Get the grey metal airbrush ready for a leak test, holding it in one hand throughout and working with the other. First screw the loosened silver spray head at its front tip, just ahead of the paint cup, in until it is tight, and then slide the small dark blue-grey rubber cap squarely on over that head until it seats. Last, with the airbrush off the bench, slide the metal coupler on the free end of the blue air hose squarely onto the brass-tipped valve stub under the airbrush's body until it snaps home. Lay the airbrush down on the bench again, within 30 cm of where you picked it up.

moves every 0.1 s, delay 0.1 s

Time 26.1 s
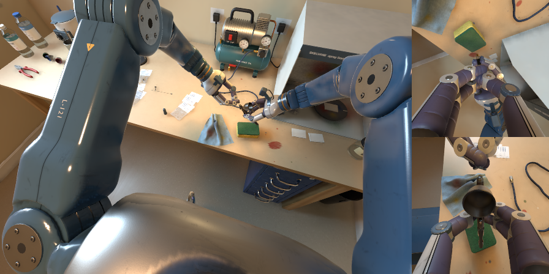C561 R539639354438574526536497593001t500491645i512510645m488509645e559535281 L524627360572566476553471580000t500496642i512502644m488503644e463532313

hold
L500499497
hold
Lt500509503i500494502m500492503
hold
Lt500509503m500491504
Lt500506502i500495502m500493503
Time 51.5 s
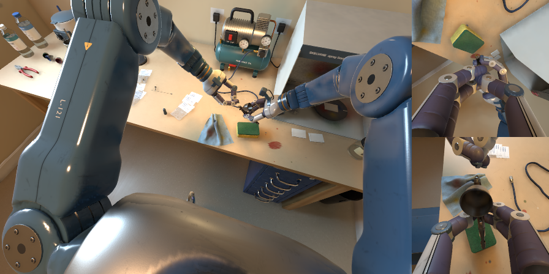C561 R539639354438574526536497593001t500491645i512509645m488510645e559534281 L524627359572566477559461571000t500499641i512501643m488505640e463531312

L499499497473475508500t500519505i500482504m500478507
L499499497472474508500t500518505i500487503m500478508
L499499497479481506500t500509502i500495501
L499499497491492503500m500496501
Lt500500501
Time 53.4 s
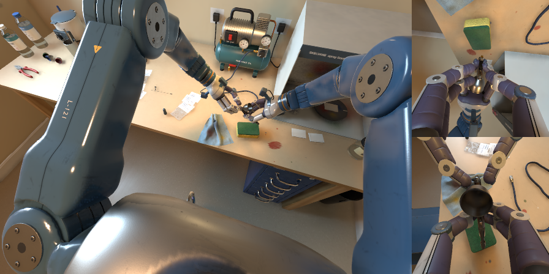C561 R539639354438574526536497593001t500491645i512509645m488510645e559535281 L527631357572565477527503596016t500517645i512484647m488484646e466533312

hold
hold
L500499497
hold
hold
L500499498
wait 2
Lt500495500i500506499m500504500
hold
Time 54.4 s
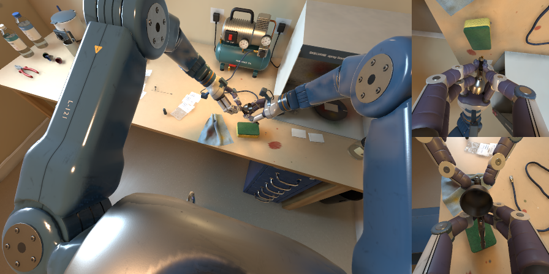C561 R539639354438574526536497593001t500491645i512509645m488510645e559535281 L528631357572565477527503596015t500516645i512484647m488485646e466533312

Lt500495500i500506500m500504500
Rt500533478m500473485 Lt500495500i500505500m500504500
Lt500495500i500504500m500504500
Lt500495500i500505500m500504500
Lt500499500i500502500m500501500
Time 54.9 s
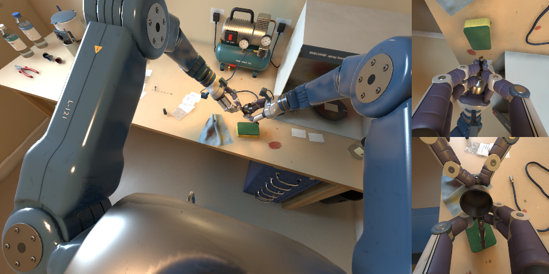C561 R539639354438574526536497593001t500491645i512509645m488510645e559535281 L528631357572565477527503596002t500510646i512492647m488489647e466533312

Lt500496497i500503498m500504498
Lt500491495i500505497m500508496
Lt500487493i500507496m500510495
Lt500489495
Lm500510496
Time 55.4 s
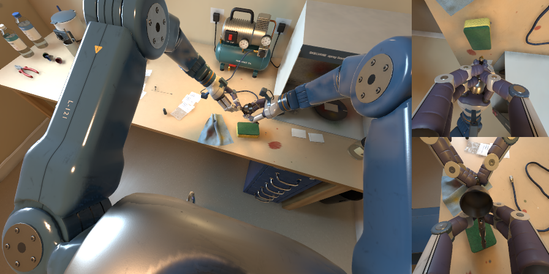C561 R539639354438574526536497593001t500491645i512509645m488510646e559535281 L528631357572565477527503596000t500507644i512498644m488490646e466533312

Lt500491496
Lt500493497i500502499m500509496
Lt500497499i500499501m500506498
L500498497501501499500
L500498498506505498500t500494498i500501500m500508497
L499499498511509496500t500493497
L499499498513512496500i500502499
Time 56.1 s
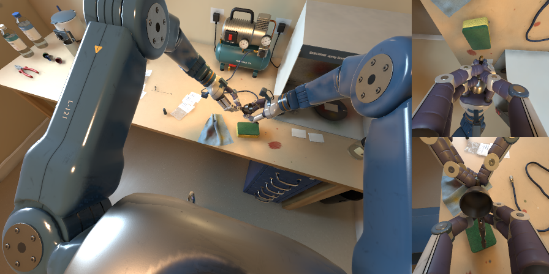C561 R539639354438574526536497593001t500491645i512509645m488510646e559535281 L528631357573565477534494594000t500507645i512497644m488490646e466533312

L500499499513512496500t500493497i500502499m500509497
L500498498508507497500i500503499
L500498498503502499500t500492497
Lt500491496m500509496
Li500503499m500510496
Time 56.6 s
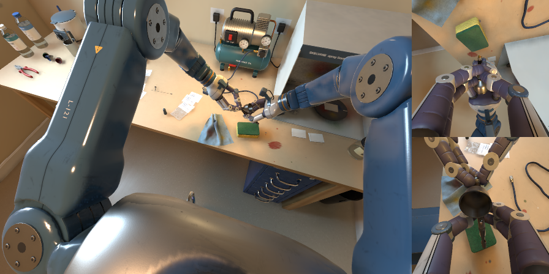C561 R539639354438574527536497593001t500491645i512509645m488510646e559534281 L528631358572565477544482588000t500507645i512498644m488490646e466533312

L499499497501500499500t500488495i500505498m500512495
Ri500476487 L499499498504504498500t500484492i500509496m500516493
L499499498508508497500t500483491i500509495m500517492
L500499498511509497500t500482490i500510495m500518491
L500499498511509497500m500519491
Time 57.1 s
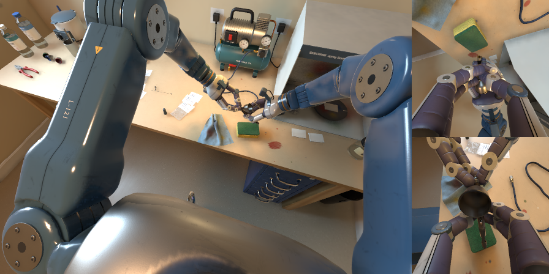C561 R539639354438574527536497593001t500491645i512509645m488510646e559534281 L528631358573565477551471581000t500506645i512500644m488491646e466533312

L500498498511509497500t500481490i500510495
L500498498510509497500t500481489m500520490
L500498498506505497500t500480488i500512494m500516492
L500498499t500481487i500515492m500512494
Ri500473486m500473484 Lt500481486i500518490m500511494
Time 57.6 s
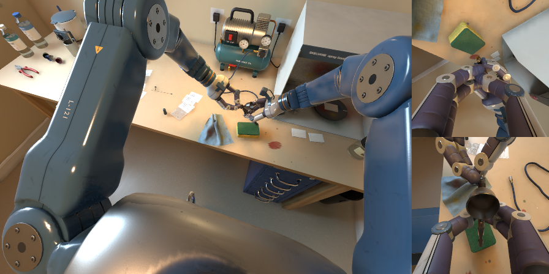C561 R539639354438574527536497593002t500492645i512512646m488510646e559534281 L528631358573565477559458570000t500498641i512498644m488503641e466533313

L500498499500500500500t500481485i500519488m500512493
Rt500531479i500471485 Li500519489m500511493
Lt500482486
Lt500483487m500510494
Lt500485490i500516492m500507497
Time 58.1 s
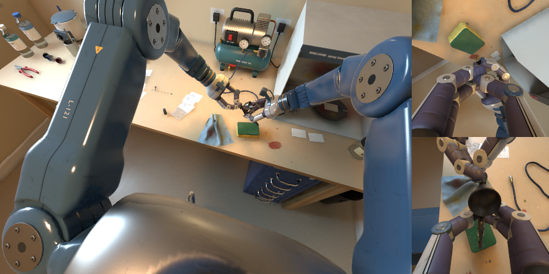C561 R539639354438574527536497593001t500493644i512512646m488510646e559535281 L528631358573565477559458569000t500495639i512500643m488506639e466533313

R499499497500500500500 L498498497t500490495i500511495m500502500
L495495498t500495498i500507497m500498502
L493492500t500496498i500507497
L491492501t500497498i500506498m500498501
L492493500t500495498i500507498m500500501
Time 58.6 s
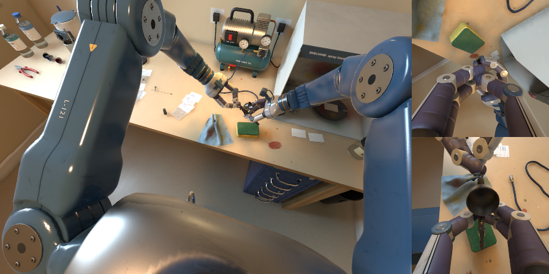C561 R539639354438574526537497593001t500492644i512511646m488510646e559535281 L526629358573565477559458570000t500497641i512499644m488505641e464532312

R498498498 L495495499t500492495i500510495m500502499
Lm500503499
L500499498t500496498i500507497m500499501
R499499497 L499499497t500492495i500510495m500503499
Lt500496498i500506498m500499501
Lt500501500i500502500m500495503
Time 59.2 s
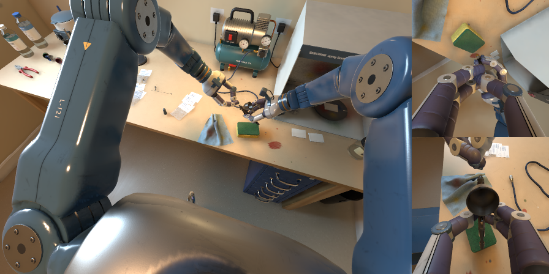C561 R539639354438574526536497593001t500492644i512511646m488510646e559535281 L524627359573565477559459570000t500497642i512499645m488505642e462531312

Lt500504501i500499500m500493503
Lt500507502i500497501m500491504
Lt500508503i500496502m500490505
Lt500507502
Li500497501
L501499500494497502500t500508502i500496501m500489504
L503500502484492505500t500513503i500490502m500483505
L503501502477487508500t500519504i500484503m500478506
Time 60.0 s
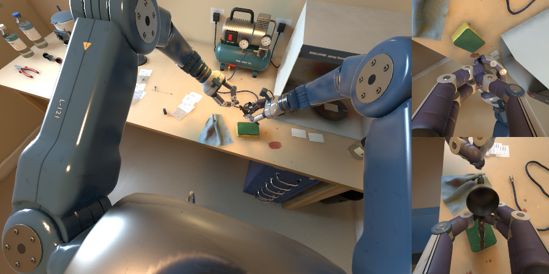C561 R539639354438574527536497593001t500492644i512511646m488510646e559535281 L524627359572565475557465574000t500499641i512498645m488505642e463533313

L501500499476482509500t500521504i500482503m500475507
L499499497477480509500t500520504m500475507
L499498496477479509500t500512502i500495500m500484504
L499499496482484507500t500503500i500499499m500496500
L499499498492493503500t500499500i500501499
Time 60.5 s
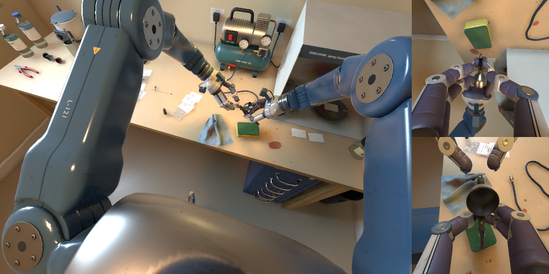C561 R539639354438574527536497593001t500492644i512511646m488510646e559535281 L525628359571565471529511595022t500520644i512481648m488482648e464535314

hold
Rt500530481i500472484m500472484 Lt500498501i500501500m500501500
Li500501500
hold
Li500501499m500501499
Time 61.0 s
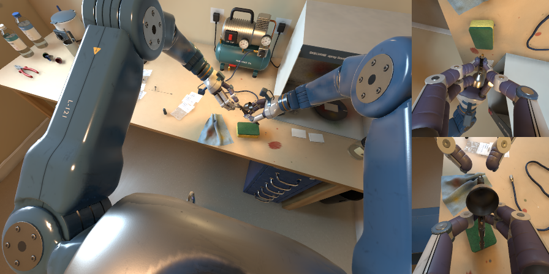C561 R539639354438574526536497593001t500492645i512511646m488510646e559535281 L525628359571564471526515595019t500518645i512482647m488482647e464535314

hold
hold
Lt500499500i500501500m500501500
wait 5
L503501496501499500500
L506504494
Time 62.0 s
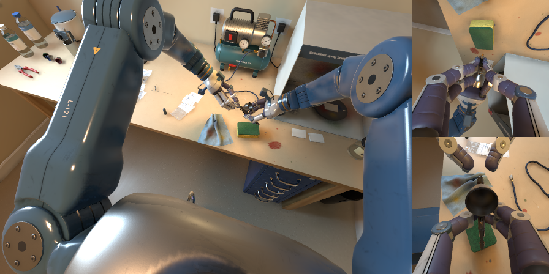C561 R539639354438574526536497593001t500492645i512511646m488510646e559535281 L525628359571565471525514596016t500517645i512484647m488484647e464535314

L507506494501500499500
L507506494
L504503496501500499500
hold
hold
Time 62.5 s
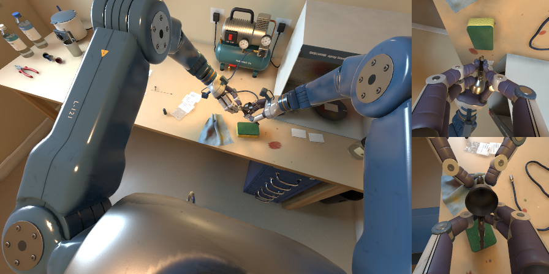C561 R539639354438574526536497593001t500492645i512511646m488510646e559535281 L528631358571564472526513596016t500517645i512484647m488484647e466536314

hold
hold
hold
L500498498
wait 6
L499499497
hold
hold
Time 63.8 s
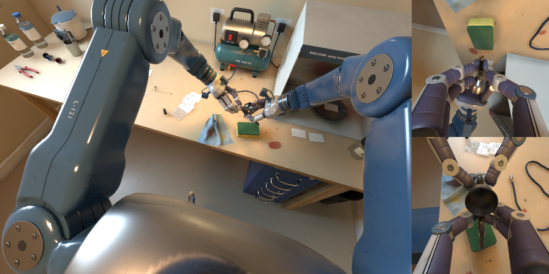C561 R539639354438574526536497593001t500492645i512510646m488510646e559535281 L528631358571564472526513596016t500517645i512484647m488484647e466536314

hold
Lt500496500i500505500m500505500
hold
Ri500471483 Lt500496500i500505500m500505500
Lt500496500i500505500m500505500
Lt500496500i500505500m500505500
Lt500496501i500505500m500505500
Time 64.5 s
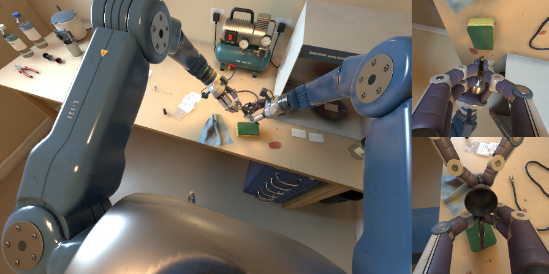C561 R539639354438574526536497593001t500492645i512510646m488510646e559535281 L528631358571564472526513596005t500512645i512490647m488490647e466536314

Lt500501500i500503500m500501499
Lt500496498i500503499m500505498
Lt500491495i500505497m500508496
Lt500487494i500507496m500511495
Lt500489495
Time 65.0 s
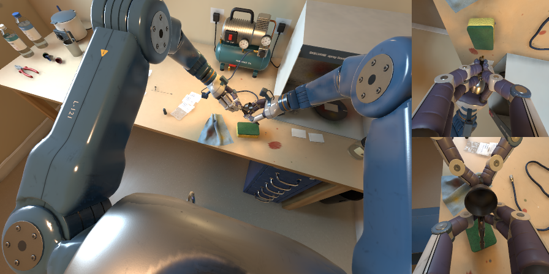C561 R539639354438574526536497593001t500492645i512510646m488510646e559535281 L528631358571564472526513596000t500510645i512496645m488491647e466536314

Li500504498m500512495
hold
hold
L499499498505505498500
L499499498510509496500
L500499498508506497500
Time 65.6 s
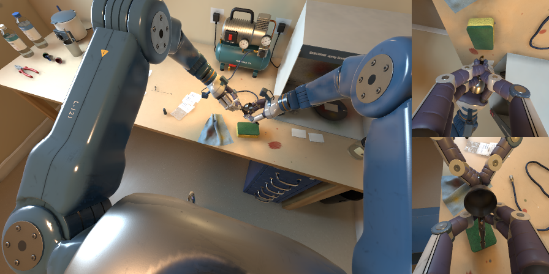C561 R539639354438574526536497593001t500492645i512510646m488510646e559535281 L528631358571564472529510595000t500508644i512499644m488491647e466536314

hold
hold
L499499498505504498500
L499499498508508496500
L500499498506506497500
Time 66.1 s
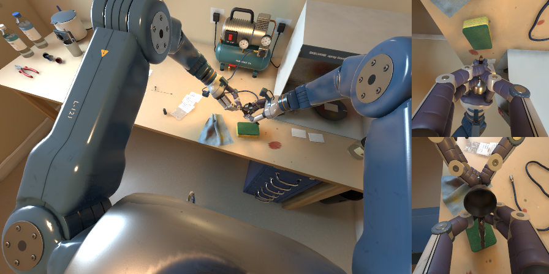C561 R539639354438574526536497593001t500492645i512510646m488510646e559535281 L528631358571564472538498592000t500508644i512499644m488491647e466537314

Lt500495498i500500501m500509496
Lt500498499i500498501m500507497
hold
L499499498501501500500t500496499m500508497
L499499498506505498500t500490496i500504498m500511495
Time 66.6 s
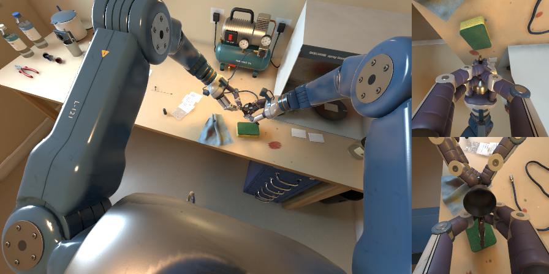C561 R539639354438574526536497593001t500492645i512510646m488510646e559535281 L528631358571564472542494591000t500509644i512497645m488492647e466537314

L500499499511509496500t500487494i500506497m500513494
L500499499513511495500i500506497
L500499498514511494500i500505498m500514494
L500498498514512494500
L500498499512511495500
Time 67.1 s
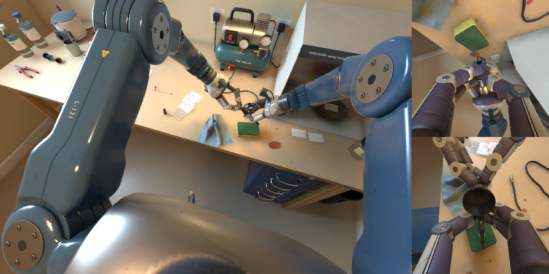C561 R539639354438574527537497593001t500492645i512510646m488510646e559535281 L528631358572564472555472578000t500508644i512500643m488492647e466537314

L500499498508507497500
L499499498503502499500
Lt500486493i500506497m500516493
Lt500483491i500508495m500519491
L500499498501501499500t500479488i500512494m500522489
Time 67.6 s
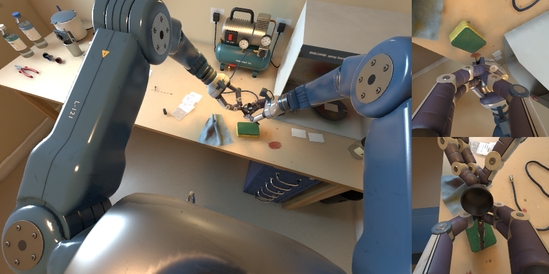C561 R539639354439574527537497593001t500491645i512509646m488509645e559535281 L528631359572564472561463570000t500508644i512500643m488492647e466537314

L500499498506505498500t500476486i500513492m500524487
L500499499511509496500t500474483i500515491m500527485
L501499498513511495500t500474483m500528484
L500499498512511495500t500474483i500515491
L500499498508507497500
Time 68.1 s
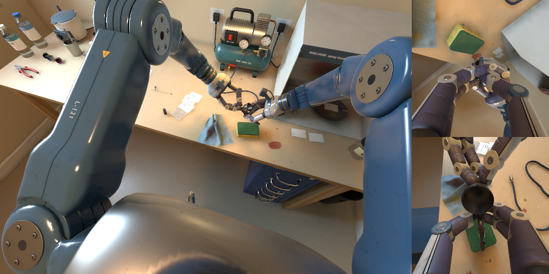C561 R539639354439574526536497593001t500491645i512509646m488510645e559535281 L529631359571564472567450555000t500506643i512503642m488492647e466537314

hold
hold
Lt500481489i500511494m500522488
L499498498t500493497i500504498m500508497
L498498498t500501500i500499500m500499500
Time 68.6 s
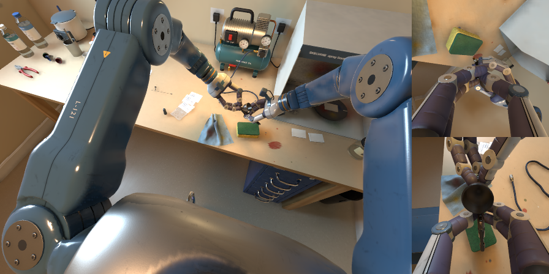C561 R539639354439574526536497593001t500491645i512509646m488509645e559535281 L529631359571564471568446549000t500506643i512503642m488492647e467537314

L497497499t500503500i500497500m500497500
L497496499t500504500i500496500m500494500
L497496499t500506500i500488502m500493499
Lt500506501i500487503m500494499
Ri500473485m500474485 L499498498t500505501i500488503m500497500
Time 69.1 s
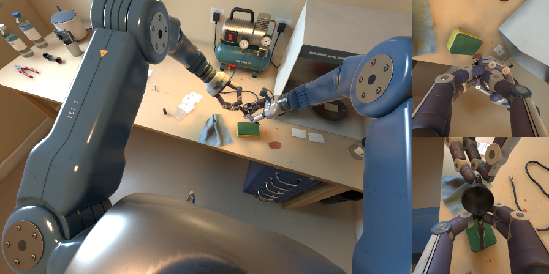C561 R539639354438574526536497593001t500491645i512509645m488509645e559535281 L527630359571564472568446550005t500512644i512495644m488485647e466537314

Lt500503501
Li500495501
L499498497499499499500
L497498497496496499500t500501500i500498501
L495498497492492500500
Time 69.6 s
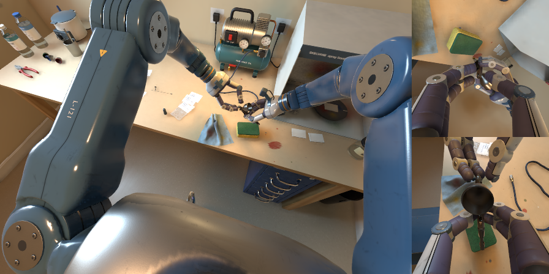C561 R539639354438574526536497593001t500491645i512509645m488509645e559535281 L527630359572563472567447551015t500516645i512485646m488483647e465536314

L496498497486486503500
L498499496480482507500
L498499496477480509500
L499499497476480509500
L499499497476480509500
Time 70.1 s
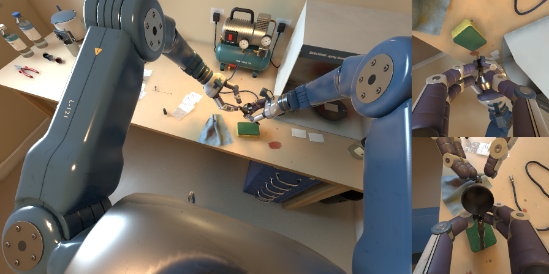C561 R539639354438574526536497593001t500491645i512509645m488509645e559535281 L526630359574562473550476583016t500517645i512484647m488483647e463536314

L499499497478481508500
L499498497487488505500
hold
hold
L500499498500500500500
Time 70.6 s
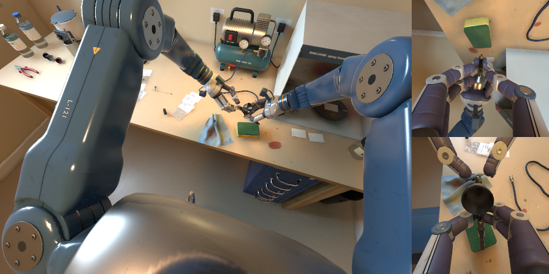C561 R539639354438574526536497593001t500491645i512509645m488509645e559535281 L526630358574562473532503595016t500517645i512484647m488483647e463535314

Rt500532479i500474485
hold
L500500497
L503503496
L505505495499501499500
L504503496
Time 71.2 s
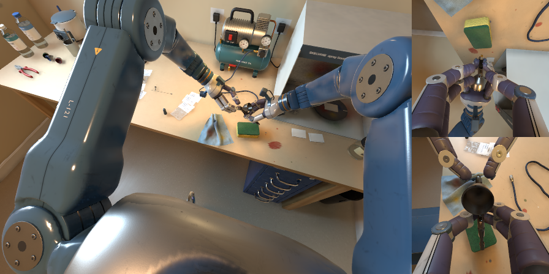C561 R539639354438574526536497593001t500491645i512509645m488509645e559535281 L527631358574562473532503595016t500517645i512484647m488483647e465537315

hold
hold
hold
hold
hold
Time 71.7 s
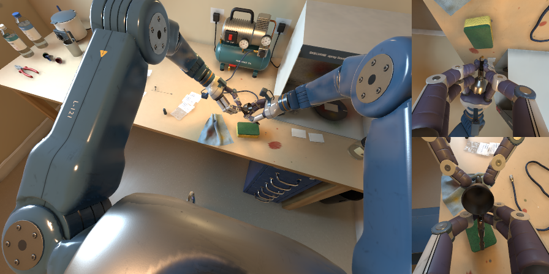C561 R539639354438574526536497593001t500491645i512509645m488509645e559535281 L528632358574561472533504594016t500517645i512484647m488483647e465537315

L500498499
hold
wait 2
Lt500496500i500505500m500505500
hold
Lt500496501i500506500m500505500
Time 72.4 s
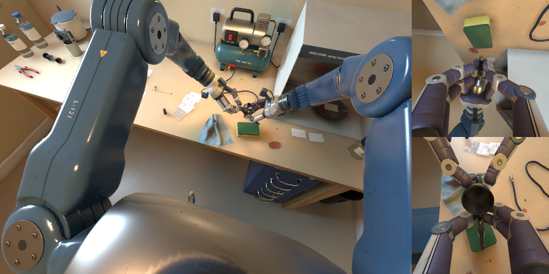C561 R539639354438574526536497593001t500491645i512509645m488509645e559535281 L528631358574561472533504594013t500515645i512486647m488485647e465537315

Lt500496501i500506500m500506500
Lt500495500i500506500m500505500
Lt500494500i500506500m500506500
Lt500497499i500502499m500502499
Lt500493497i500504498m500506497
